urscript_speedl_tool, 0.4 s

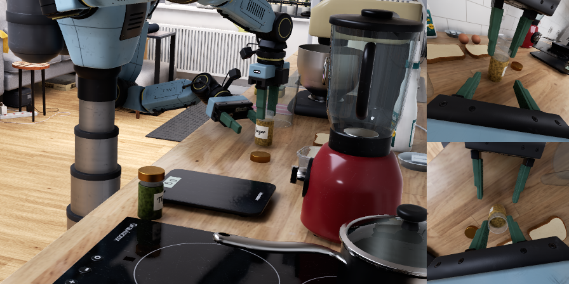R 153 373 1544, 1 100 0, 59 -1 81, 39. L 120 421 1584, 54 26 -80, -82 -1 -57, 72. Camera 1368, 2 28 96, 100 -7 0

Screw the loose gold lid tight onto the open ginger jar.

speedl(in_tool([0.000, -0.002, 0.012, 0.00, 0.00, 0.00]), a=5) # right
rq_move(187) # right
speedl(in_tool([0.000, 0.000, 0.000, 0.00, 0.00, 0.00]), a=5) # left
rq_move(89) # left
